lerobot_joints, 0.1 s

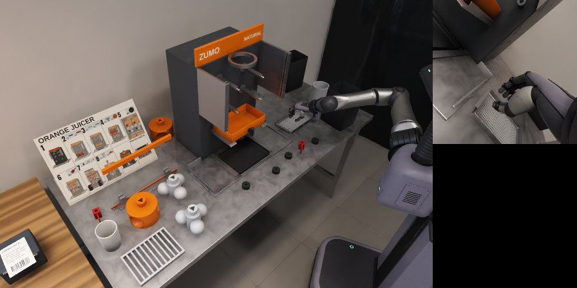R joints 146 84 31 119 45 55 -112, 517 -339 831, 27 -8 -96, 91 -30 28, 18, tips 13 24 104, 18 54 105, 3 55 105, -11 55 102. Torso joints 603. Base. Camera 371 926 1775, 30 -67 -68, -92 -40 0
{"j1.pos": 145.6, "j2.pos": 84.0, "j3.pos": 31.3, "j4.pos": 118.6, "j5.pos": 44.8, "j6.pos": 55.2, "j7.pos": -111.8, "grip.pos": 22, "thumb_x.pos": 12.7, "thumb_y.pos": 23.9, "thumb_z.pos": 104.0, "index_x.pos": 18.1, "index_y.pos": 54.3, "index_z.pos": 105.0, "middle_x.pos": 3.3, "middle_y.pos": 54.8, "middle_z.pos": 104.9, "ring_x.pos": -10.7, "ring_y.pos": 55.2, "ring_z.pos": 102.1, "t1.pos": 603.5, "forward.pos": 0.0, "left.pos": 0.0, "turn_left.pos": 0.0}

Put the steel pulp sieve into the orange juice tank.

{"j1.pos": 146.3, "j2.pos": 101.5, "j3.pos": 32.5, "j4.pos": 119.8, "j5.pos": 33.8, "j6.pos": 56.1, "j7.pos": -120.2, "grip.pos": 23, "thumb_x.pos": 12.8, "thumb_y.pos": 23.7, "thumb_z.pos": 104.1, "index_x.pos": 18.1, "index_y.pos": 54.5, "index_z.pos": 105.0, "middle_x.pos": 3.3, "middle_y.pos": 55.4, "middle_z.pos": 105.2, "ring_x.pos": -10.7, "ring_y.pos": 55.2, "ring_z.pos": 102.1, "t1.pos": 603.5, "forward.pos": 0.0, "left.pos": 0.0, "turn_left.pos": 0.0}
